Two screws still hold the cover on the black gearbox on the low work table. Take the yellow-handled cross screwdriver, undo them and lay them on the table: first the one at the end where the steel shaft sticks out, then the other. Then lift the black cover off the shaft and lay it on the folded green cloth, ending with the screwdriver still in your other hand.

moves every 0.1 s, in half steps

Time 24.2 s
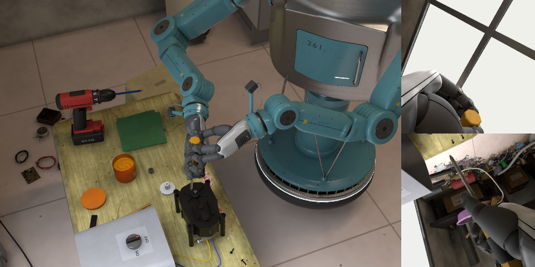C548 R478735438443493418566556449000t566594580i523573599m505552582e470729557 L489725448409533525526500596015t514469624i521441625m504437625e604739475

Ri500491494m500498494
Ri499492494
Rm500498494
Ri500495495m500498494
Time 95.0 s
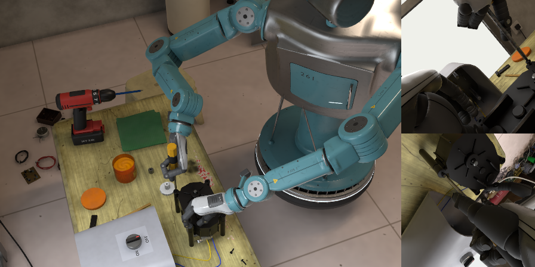C548 R461771456425532442564557449000t576584583i523538564m504534562e464751560 L488796437465593496592535514013t515467624i521439625m505439625e589726451

R527510476502416501500
R525510482501422498500
R524510489500426497500
R526508493498428499500 Lt500506502
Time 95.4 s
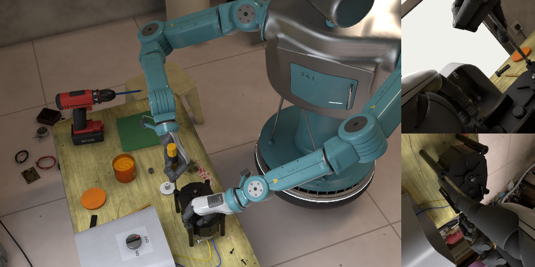C548 R468771451467533412582557491000t576584583i523538564m504534561e458738564 L488796437465593496592535514013t515467624i521439625m505439625e589726451

R529508495498426499500
R534510496500420500500
R534504502497424500500
R522498502498454499500
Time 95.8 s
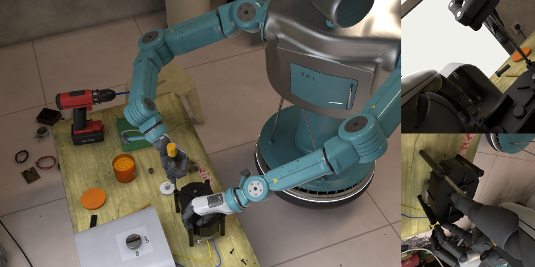C548 R477771451515533407576557532000t576584583i523538564m504534562e459741557 L488795437465594496593535514013t515467625i521439625m505439625e589726451

R503494500498494499500 Lt500507501
R483494496500538500500
R468498498500568500500
R468500502500576500500
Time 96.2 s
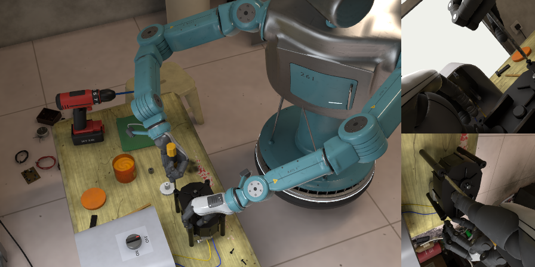C548 R471770450485534407582557508000t577584583i523538564m504534562e458739561 L488795437465594496593535514013t516467624i521439625m505439625e589726450

R469500506500574500500e502498530
R471500510500574500500e509520515 Lt499507501
R472500513498574499500e514536498
R471498517498578499500
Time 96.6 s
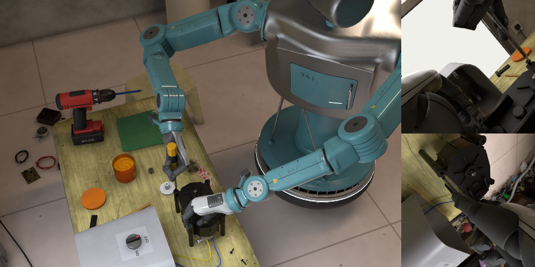C548 R464770453440533427575557465000t577584583i523538564m504534562e460741564 L487795437465594496593535514013t515467624i521439625m505439625e589726450

R471500523500584500500 Lt499506502
R476498527499586502500
R479500532500588500500
R485500534500588500500
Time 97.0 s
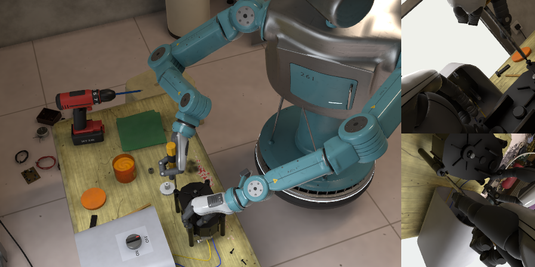C548 R457770461409533475540556428000t577584583i523538564m504534562e466754555 L487795437465594496593535514013t515467625i521439625m505439625e589726450

R492500535502588501500
R498502537503588500500
R503502538501586498500e556532411
R507504526503564500500e556532434
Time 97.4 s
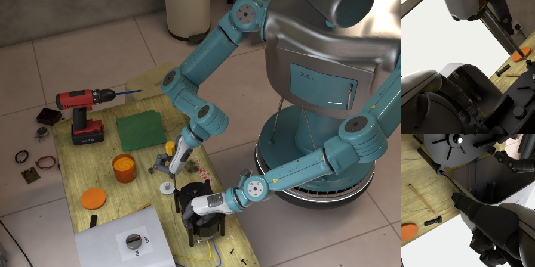C548 R457769471411533531492555417000t577584583i523538564m504534562e476762538 L488795437465594496593535514013t515467625i521439625m505439625e589725450

R506506512503532500500e536520465
R502510504
R500512503 Lt499507501
R499510489504478501500
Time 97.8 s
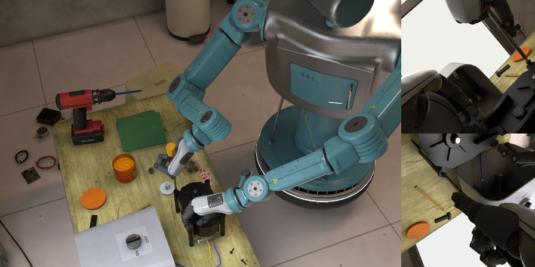C548 R458771472413533537487556418000t577584583i523538564m504534562e481765534 L488795437465594496593535514013t515467625i521439625m505439625e589725450

R494506475504444501500
R497508469502422501500 Lt499507501
R501508467500416500500
R506508464502414501500
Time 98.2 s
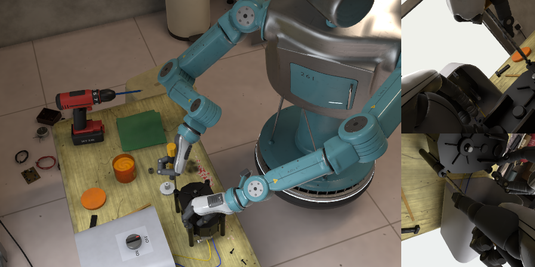C548 R457771464406533487531556423000t577584583i523538564m504534562e473762547 L488795437465593496592535514013t515467624i521439625m505439625e589726451

R512508463502412501500
R518508468502412501500
R521508474500414500500
R526510477500416500500
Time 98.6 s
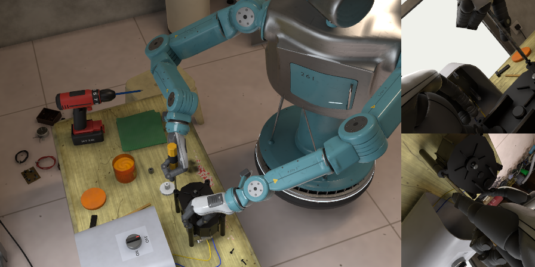C548 R462771455432533435569557456000t576584583i523538564m504534562e463750562 L488795437465593496592535514013t515467624i521439625m505439625e589726451

R528510481500418500500
R527510483501422498500e481454508
R527510489500426500500e493486492
R528508494498426499500e501508480
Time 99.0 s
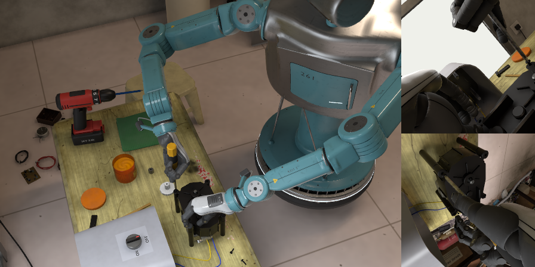C548 R470771451476533409582557499000t576584583i523538564m504534561e459740564 L488795437465593496592535514013t515467624i521439625m505439625e589726451

R532508498498420499500
R536506500498420499500
R524500502497448500500 Lt500507501
R509492502497484500500
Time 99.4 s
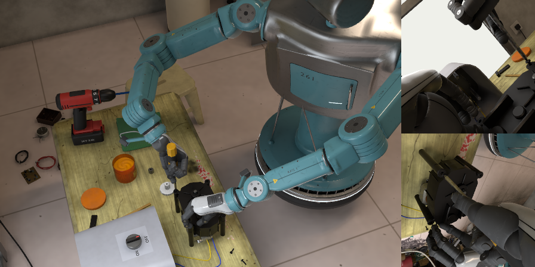C548 R477770451517533407575557534000t577584583i523538564m504534562e460744556 L487795437465594496593535514013t515467624i521439625m505439625e589726450

R487494497500530500500
R468498498500566500500
R466500501500578500500
R471500505500576500500e499492533
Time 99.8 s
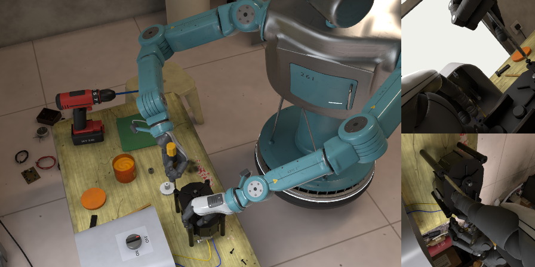C548 R469770451475534409582557498000t577584583i523538564m504534562e459741563 L487796437465594496593535514013t515467624i521439625m505439625e589726450

R472500509500576500500e509516515
R469498516498578499500e517536501 Lt499506502
R469500519498580499500
R471500523500584500500
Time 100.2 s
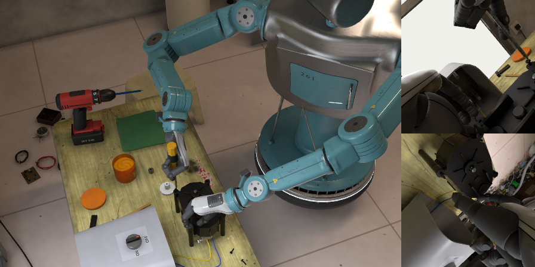C548 R462770455430533436569557454000t577584583i523538564m504534562e462747564 L487795437465594496593535514013t515467624i521439625m505439625e589726451

R473500527500588500500
R478500531500588500500
R487500526500566500500
R497500513500532500500
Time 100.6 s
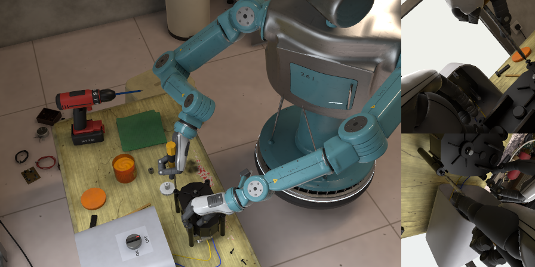C548 R457769462408533479537556426000t577584583i523538564m504534562e469758553 L487795437465594496593535514013t515467624i521439625m505439625e589725451

hold
R498502499503502500500
R498502499
hold
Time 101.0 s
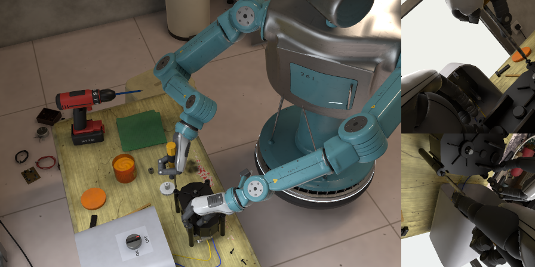C548 R457769463408533481536557426000t577584583i523538564m504534562e470759551 L488795437465594496593535514013t515467624i521439625m505439625e589725451

hold
R498502509500522500500
R495502522500554500500
R498500532500578500500
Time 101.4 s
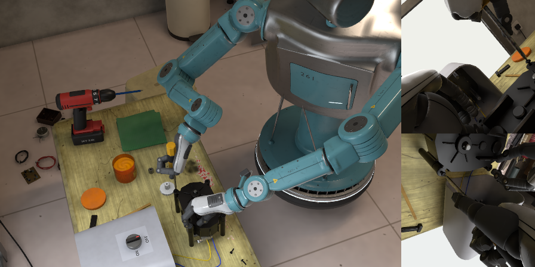C548 R456770467406533504516556419000t577584583i523538564m504534562e473761546 L488795437465594496593535514013t515467624i521439625m505439625e589725451

R504500537500584500500
R507502526500564500500
R506504512500532500500
R501508506
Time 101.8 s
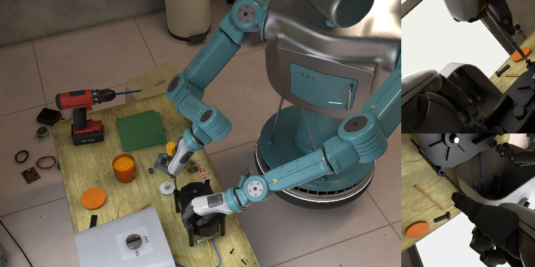C548 R458770473414533538485556418000t577584583i523538564m504534562e480764534 L487795437465594496593535514013t515467624i521439625m505439625e589725451

R498510499503500500500
R495510491503478500500
R495506478502446501500 Lt499507501
R497508469502422501500
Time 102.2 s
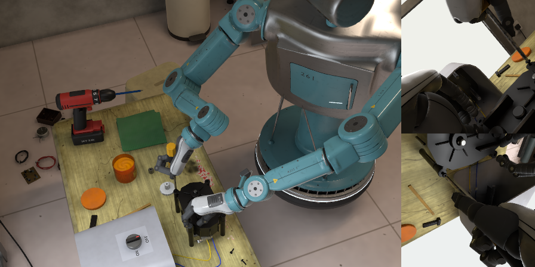C548 R457770469407533516506556418000t577584583i523538564m504534562e477764539 L488795437465593496593535514013t515467624i521439625m505439625e589726451

R502508463502414501500
R506508464502414501500
R512508466502414501500
R516508467500412500500
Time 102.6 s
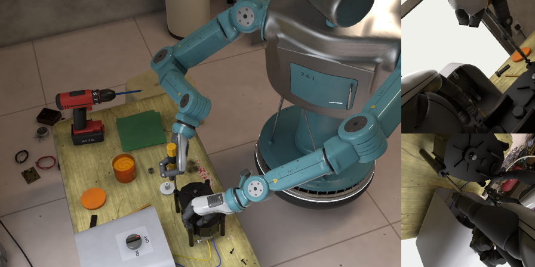C548 R459770459415533459552557437000t577584583i523538564m504534562e468756555 L488795437465593496592536514013t515467624i521439625m505439625e589726451

R521510471500412500500
R527510476500414500500
R528510481500418500500
R528510484500422500500
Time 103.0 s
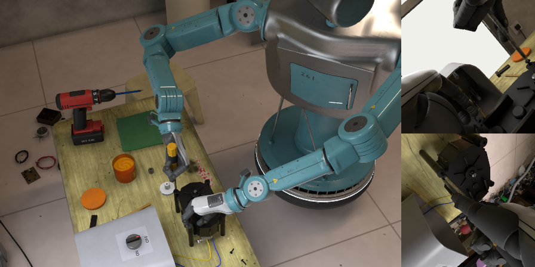C548 R466771452453534418579557478000t576584583i523538564m504534561e460742564 L488795437465593496592535514013t515467624i521439625m505439625e589726451

R529508490498424499500 Lt500507501
R529508493498424499500
R534508499497420500500
R534506502497422500500
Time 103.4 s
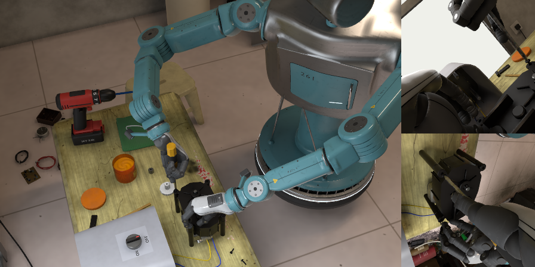C548 R474771451504534406579557523000t576584583i523538564m504534561e459740560 L488796437465593496592535514013t515467624i521439625m505439625e589726451

R522498502497450497500
R506494499498488499500
R486494499499534502500
R471496497500568503500 Lt500506502
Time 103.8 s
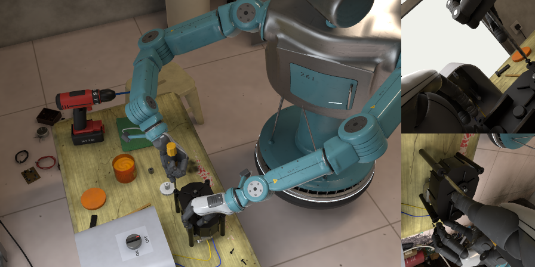C548 R474770450500534406579557521000t577584583i523538564m504534562e459741558 L487796437465594496593535514013t515467624i521439625m505439625e589726451

R466500501500578500500
R468500508498578499500e502500530
R470500512498576499500e510522516
R472500513498576499500e515538497
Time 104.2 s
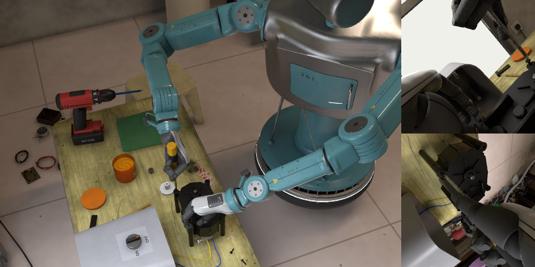C548 R465770453450533420578557475000t577584583i523538564m504534562e459740565 L488795437465594496593535514013t516467624i521439625m505439625e589726450

R471498517500580500500e522552479
R471498523500586500500
R473498527500588500500 Lt499506501
R479500532500588500500
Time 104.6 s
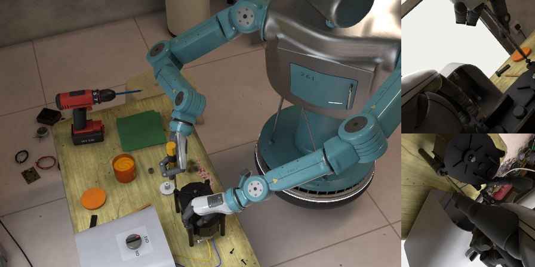C548 R458769459413533462550556434000t577584583i523538564m504534562e465752558 L488795437465594496593535514013t515467624i521439625m505439625e589726450

R487502536500588500500
R493502538500588500500
R498502534503586500500
R504500534503586500500e557530410
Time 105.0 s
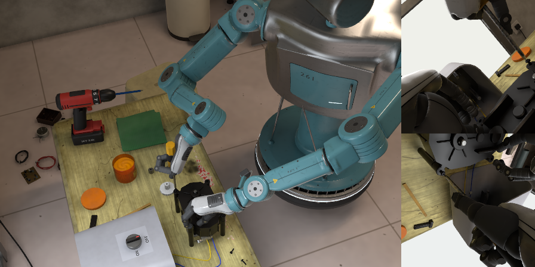C548 R456769469408533520502556417000t577584583i523538564m504534562e474762542 L488795437465594496593535514013t515467624i521439625m505439625e589726450

R508502525503562500500e554528436
R507506511503528500500e531518471
R502510504
R499512502
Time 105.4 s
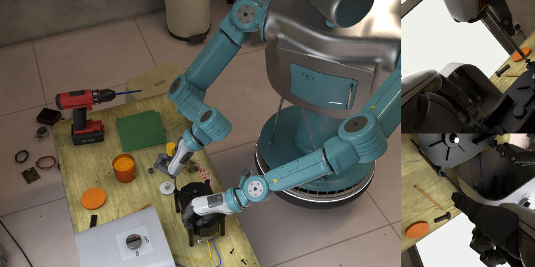C548 R458770472414533538486556419000t577584583i523538564m504534562e481766534 L488795437465594496593535514013t515467624i521439625m505439625e589726450

R496510492502476501500
R496506476502442501500
R495508465503420500500
R500508462503414500500
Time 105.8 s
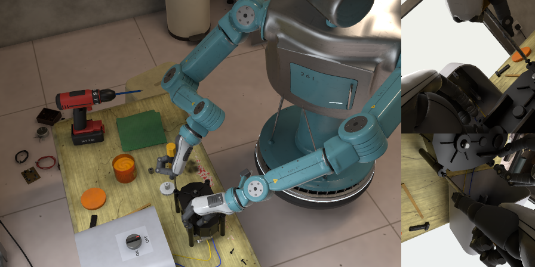C548 R457770466406533499520557420000t577584583i523538564m504534562e476764543 L488795437465593496592535514013t515467624i521439625m505439625e589726451

R508508465502414501500
R514508467500414503500
R517508470500414500500
R523508472500412500500
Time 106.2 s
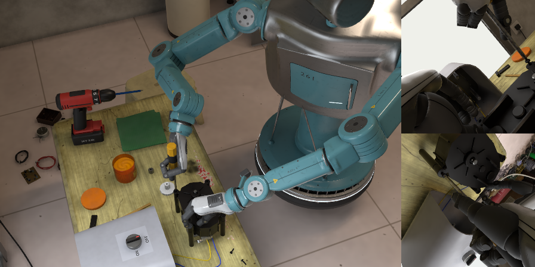C548 R460770456423533445563557447000t577584583i523538564m504534562e466754559 L488795437465593496592535514013t515467624i521439625m505439625e589726451

R526510474500414500500
R528510481500418500500
R528510487500422500500e482460506
R529510490500424500500e493490492
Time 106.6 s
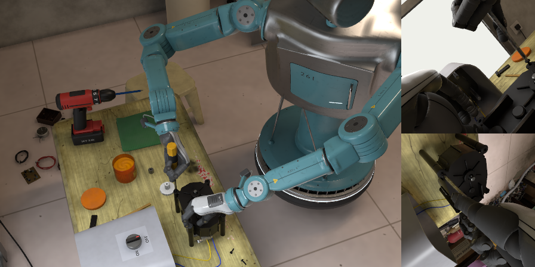C548 R468770451466533412582557490000t576584583i523538564m504534561e460741565 L488795437465593496592535514013t515467624i521439625m505439625e589726451

R532510492500424500500e502510476
R532508498498418499500
R532506502497424497500
R520506504496454499500
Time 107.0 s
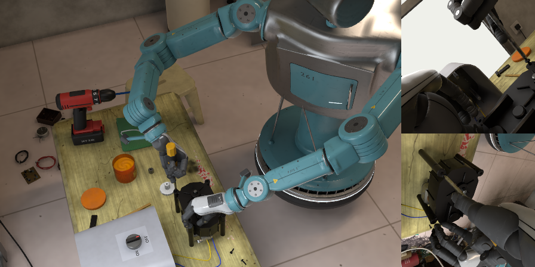C548 R476770451515533407576556532000t576584583i523538564m504534562e460744557 L488795437465594496593535514013t515467624i521439625m505439625e589726450

R509506502497482500500
hold
hold
R500500500
R498494499500506500500
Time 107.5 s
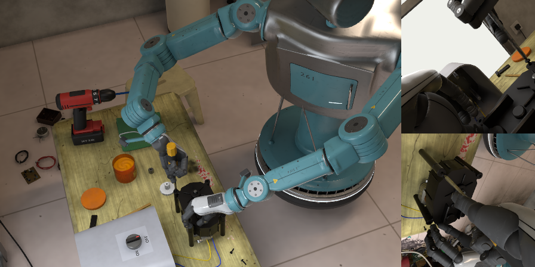C548 R477770451518533407575557535000t577584583i523538564m504534562e461744555 L488795437465594496593535514013t515467624i521439625m505439625e589726450

R485494496500536500500
R470496496500566500500
R466500501500576500500
R471500505500574500500
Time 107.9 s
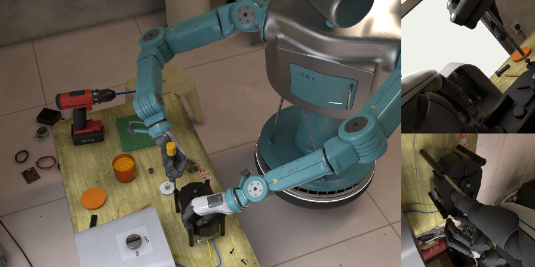C548 R470770450481534408582557504000t577584583i523538564m504534562e459741562 L488795437465594496593535514013t515467624i521439625m505439625e589726450

R471500510498574499500
R470500515498576499500
R472500516500578500500
R472500521500584500500
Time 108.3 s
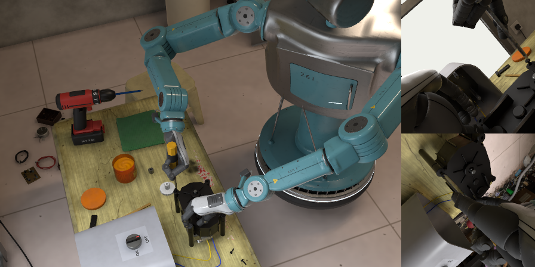C548 R463770454436533430572557461000t577584583i523538564m504534562e461745563 L488795437465594496593535514013t515467624i521439625m505439625e589726450

R472500529498588499500
R476500532498588499500 Lt499506502
R485500534500588500500
R492500535502588501500
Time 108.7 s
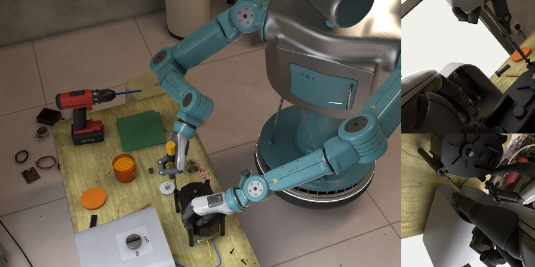C548 R457769463408533480536556425000t577584583i523538564m504534562e468757551 L488795437465594496593535514013t515467625i521439625m505439625e589726450

R497502536503586500500
R502502535503586500500e554532410
R507502526503568500500e558530428 Lt499507501
R507504513503536500500e539520462
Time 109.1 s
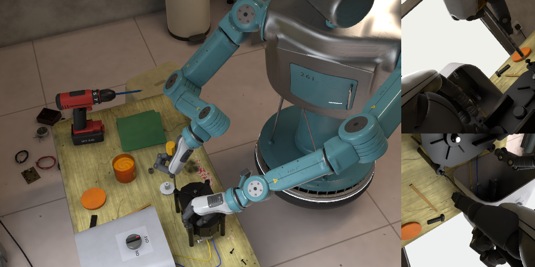C548 R457769472412533534489556418000t577584583i523538564m504534562e479764535 L488795437465594496593535514013t515467625i521439625m505439625e589725450

R503508505
R500512503
R496512492503482500500 Lt499507501
R493508477503448500500
